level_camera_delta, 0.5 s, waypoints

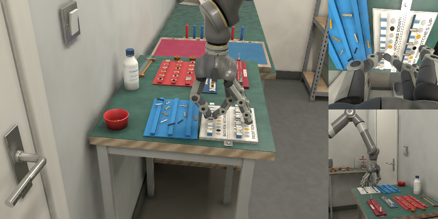R 136 486 860, 0 100 0, 99 0 -16, 1, tips 0 -14 176, 30 101 174, 0 10 178, -30 101 174. Base. Camera 536, 0 49 87, 100 1 0

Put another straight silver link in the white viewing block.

R500505500500500500499t500503498i500506496m500495498r500506496 B500500500
